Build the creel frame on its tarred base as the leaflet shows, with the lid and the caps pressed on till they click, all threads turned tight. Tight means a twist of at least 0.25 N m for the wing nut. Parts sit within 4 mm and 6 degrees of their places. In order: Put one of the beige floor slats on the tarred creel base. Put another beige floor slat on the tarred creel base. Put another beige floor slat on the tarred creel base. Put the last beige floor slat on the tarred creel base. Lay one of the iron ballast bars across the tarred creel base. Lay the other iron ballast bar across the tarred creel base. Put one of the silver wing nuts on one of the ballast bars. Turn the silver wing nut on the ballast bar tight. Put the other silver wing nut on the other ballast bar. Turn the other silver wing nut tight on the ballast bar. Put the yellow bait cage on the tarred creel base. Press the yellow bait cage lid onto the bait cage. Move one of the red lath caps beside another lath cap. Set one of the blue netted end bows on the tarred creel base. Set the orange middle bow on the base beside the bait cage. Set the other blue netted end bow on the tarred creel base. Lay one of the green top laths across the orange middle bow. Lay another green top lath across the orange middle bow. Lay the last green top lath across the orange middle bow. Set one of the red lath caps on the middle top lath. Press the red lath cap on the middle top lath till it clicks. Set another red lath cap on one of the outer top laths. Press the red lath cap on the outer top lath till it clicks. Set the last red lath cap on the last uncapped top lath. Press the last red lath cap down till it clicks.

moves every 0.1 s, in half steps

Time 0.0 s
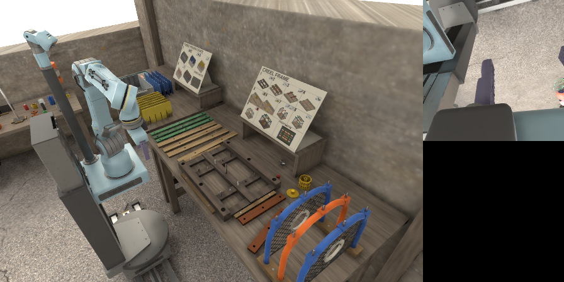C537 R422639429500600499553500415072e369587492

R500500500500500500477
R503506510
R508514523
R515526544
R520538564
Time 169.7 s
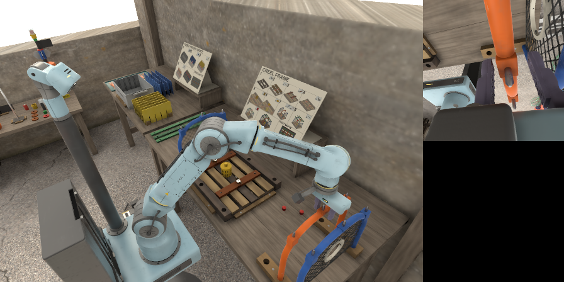C537 R570671377500600500554500416038e492605394

R500524500
R503514495
R507504491
R505500491
hold
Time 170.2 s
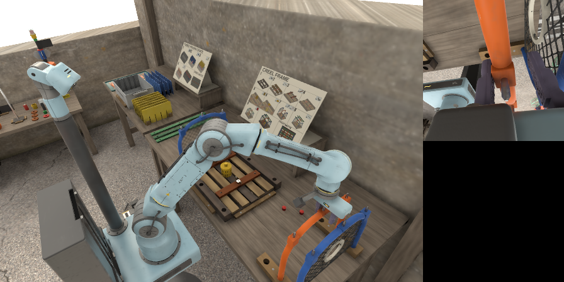C537 R571674375500600500554500416038e493607393

hold
R500500500500500500462
hold
hold
hold
hold
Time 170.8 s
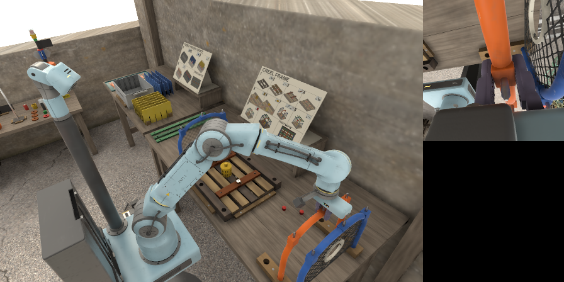C537 R571674375500600500554500416022e493607393

hold
hold
hold
hold
hold
R500482500
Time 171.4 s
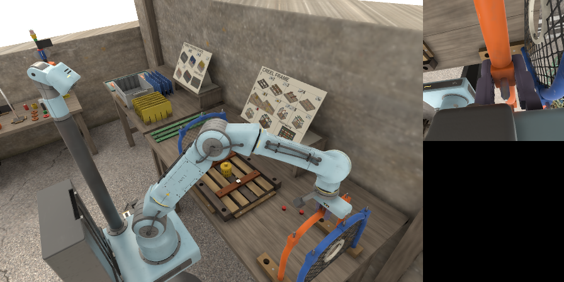C537 R571674375500600500554500416021e493607393

R498460502
R494434511
R486422524
R468438554
R449464579
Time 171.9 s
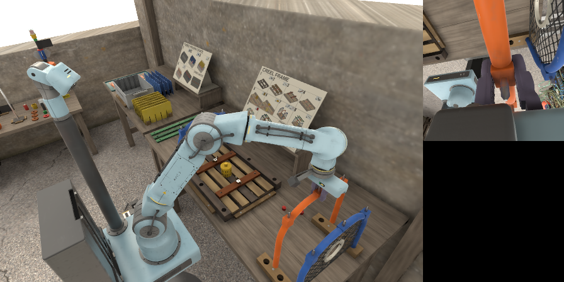C537 R568659382500600500553500415021e487602395

R441484592
R441492592
R440496594
R440498594498500502500
R440498594
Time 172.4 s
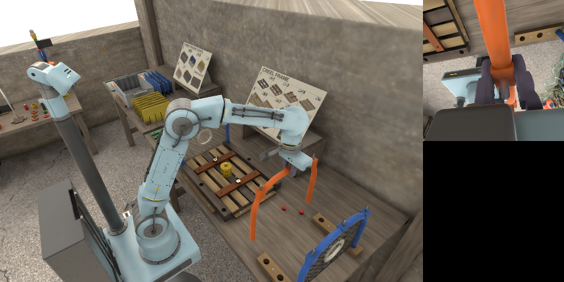C537 R551657407500600500553500415021e471594403

R440498596
R440496594500498500500
R441494592
R441494592
R441492592
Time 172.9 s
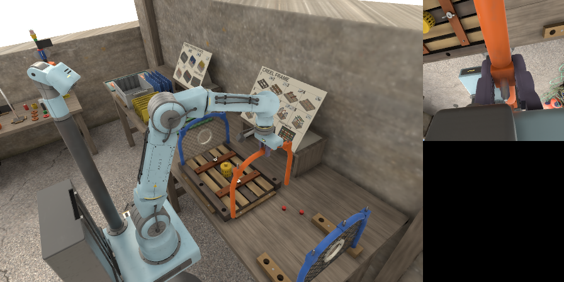C537 R534656436500600500554500416021e460590407

R440490594
R440488594
R441488592
R443488592
R441488592
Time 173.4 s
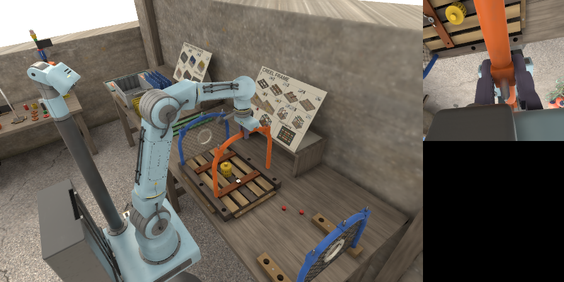C537 R518653462500600500554500416021e454589412

R441488592
R441490592500498502500
R441498590
R448516583
R457532565
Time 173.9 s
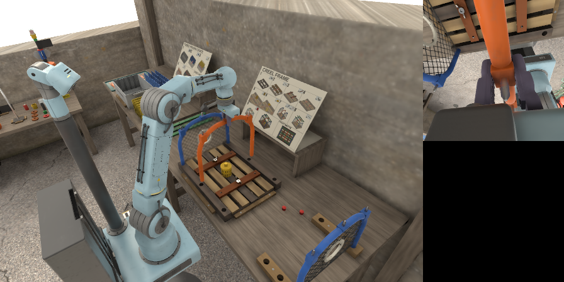C537 R502654486499600500555500416021e453592422

R478540538
R490536514500500500500
R500522500
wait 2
R500498498
R500500498
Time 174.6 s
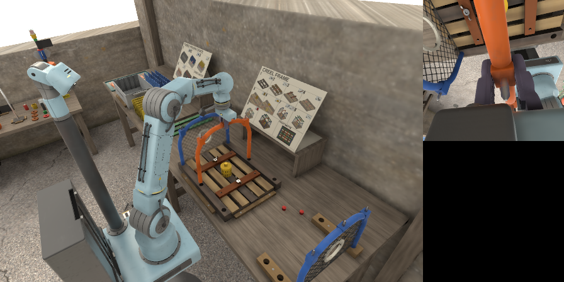C537 R500660489499600500555500416021e453593425

R498508498500500498500
R497516496502500498500
R497518496502500498500e490500502
R500520498
R500530500
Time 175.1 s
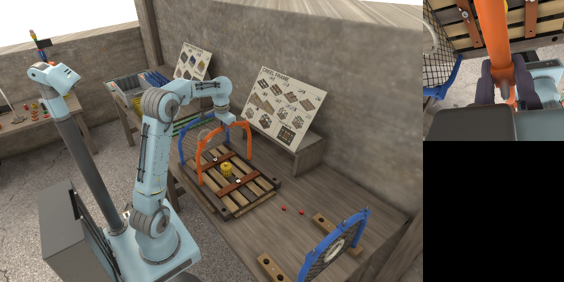C537 R500664488501600501555500416021e452593425

R502536500
R500536500
R500532500
R500520500
hold
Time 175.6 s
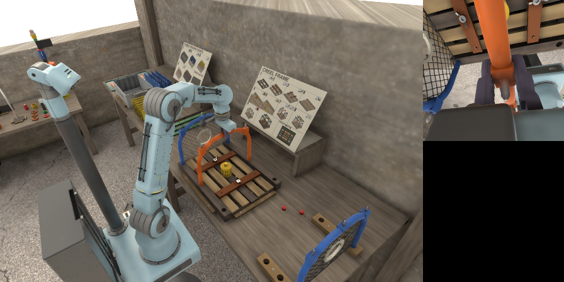C537 R500673488501600501555500416021e453594427

hold
hold
R500500500500500500517
R498500500
R497498505
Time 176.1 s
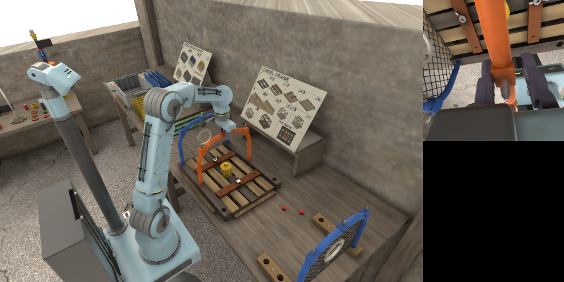C537 R500673488501600501555500416037e453594427

R497500507
R497500505
hold
R500500500
hold
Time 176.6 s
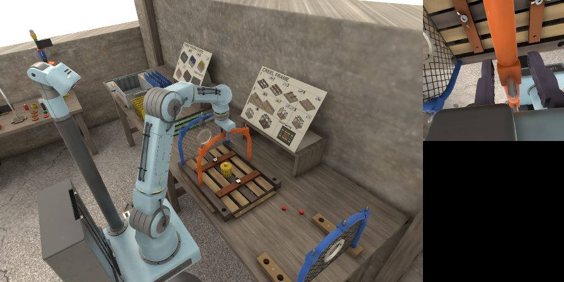C537 R499673489501600501555500416038e453594428

hold
hold
hold
R500482500
R500460500
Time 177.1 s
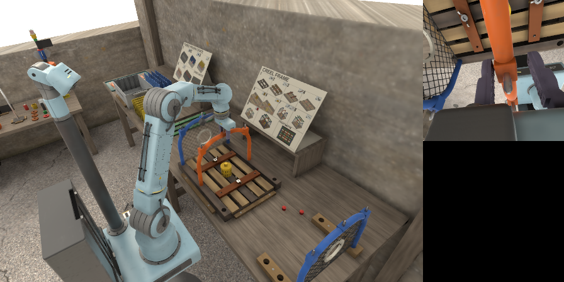C537 R500670489501600500555500416038e453594427

R500434498
R505418491
R524426462
R544450432
R556474415
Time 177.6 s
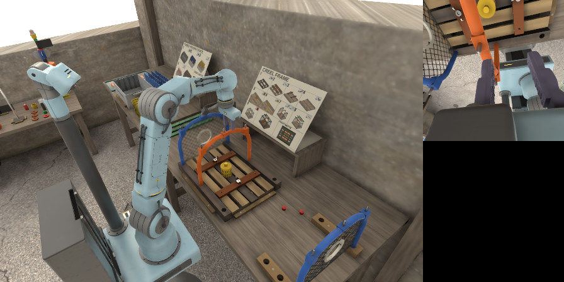C537 R506653479501600501555500416038e451591420

R559490410
R559498410
R559502410
R559502410
R561502410
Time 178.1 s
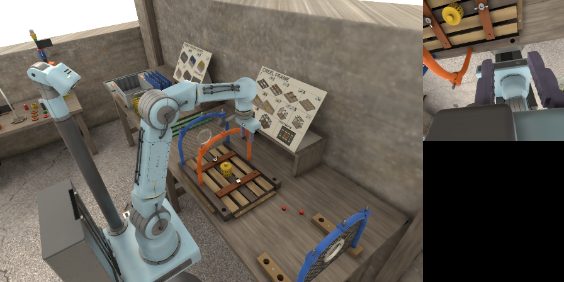C537 R522653454501600500555500416038e453589411

R561502408
R559502410
R561500408
R561500408
R559498410
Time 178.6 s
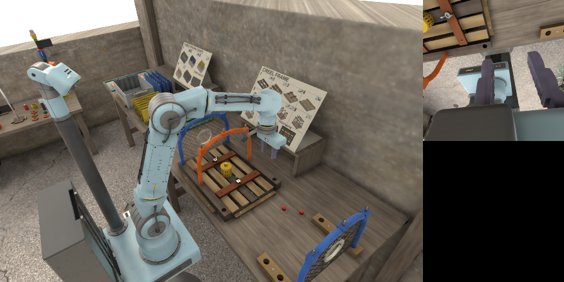C537 R539653428501600500555500416038e460590406

R559496410
R559496408
R559496412
R559494410500502500500
R561494408
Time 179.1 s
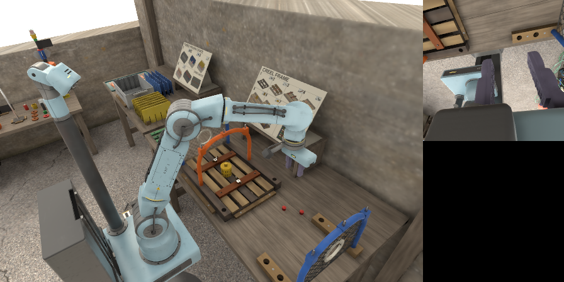C537 R555652403500600500554500416038e472594402

R561492408500500500500
R559492410
R559494408
R559496408
R559498410
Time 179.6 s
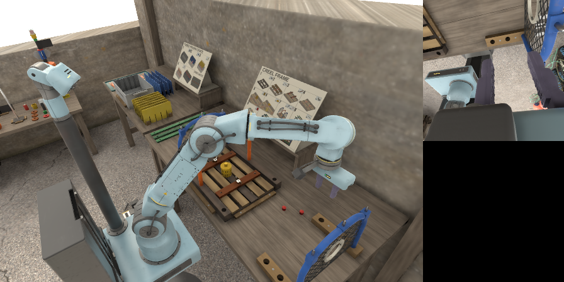C537 R571650378500600500554500416038e489604394

R559504410
R553522421
R541540437
R521544466
R507536491
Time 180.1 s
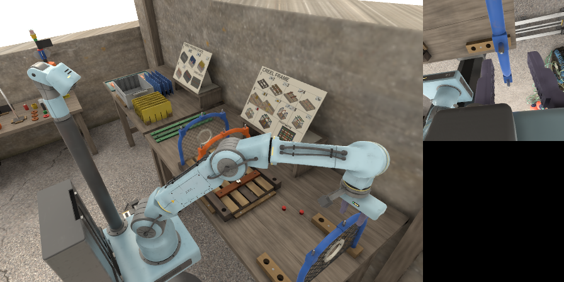C537 R581658361500600500554500416038e503616383

R500520502
hold
R500500500
hold
R500504500
R494518501500502500500
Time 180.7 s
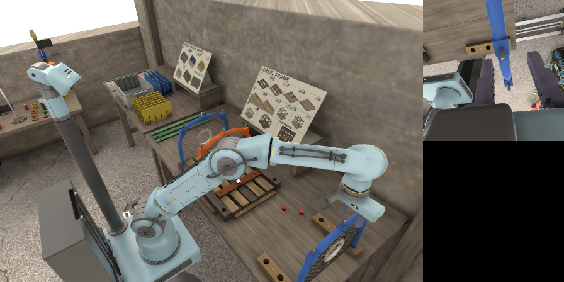C537 R581659361500600500554500416038e503616383

R488534504
R488544504e492490515
R494548501
R500542500
R500532498
